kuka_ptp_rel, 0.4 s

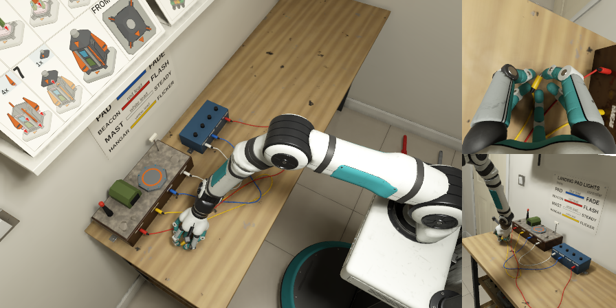R joints -16 69 86 83 27 -22, 645 284 24, 20 53 -83, 80 -58 -18, 31, tips 0 -24 147, 22 -7 147, 14 19 147, -14 19 147, -23 -7 146. Torso joints 872. Base. Camera 265 502 1190, 31 -44 -84, -85 -52 -4

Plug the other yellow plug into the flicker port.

PTP_REL {A1 0.11, A2 0.34, A3 -0.20, A4 0.15, A5 0.03, A6 -0.28}
GRIP(26.2)
SET_thumb({thumb_x 0.0, thumb_y 3.6, thumb_z -0.1})
SET_index({index_x -3.8, index_y 1.7, index_z -0.2})
SET_middle({middle_x -2.0, middle_y -3.2, middle_z -0.1})
SET_ring({ring_x 2.2, ring_y -2.9, ring_z -0.2})
SET_little({little_x 2.7, little_y 0.3, little_z -0.1})
